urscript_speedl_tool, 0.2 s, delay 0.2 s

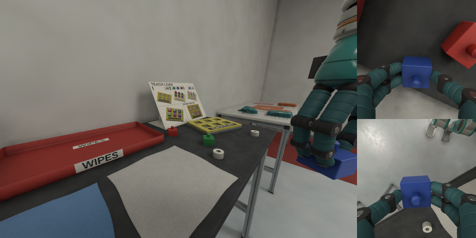R 223 89 159, -1 100 1, -97 -1 -24, 38, tips 0 -28 145, 12 27 147, -12 27 146. L -665 202 275, -17 98 6, -27 1 -96, 41, tips 0 29 146, 12 -29 147, -12 -29 147. Base. Head 5 15. Camera 235, 0 26 97, 100 0 0

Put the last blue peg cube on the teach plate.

speedl(in_tool([0.000, 0.000, 0.000, 0.00, 0.00, 0.00]), a=5) # right
rq_move(208) # right
set_thumb([0.000, 0.000, 0.000]) # right
set_index([0.000, 0.000, 0.000]) # right
set_middle([0.000, 0.000, 0.000]) # right
speedl(in_tool([0.004, 0.007, -0.045, 0.00, 0.00, 0.00]), a=5) # left
rq_move(208) # left
set_thumb([0.000, 0.000, 0.000]) # left
set_index([0.000, 0.000, 0.000]) # left
set_middle([0.000, 0.000, 0.000]) # left
set_base([0.000, 0.000, 0.00])
set_head([0.00, 0.00])
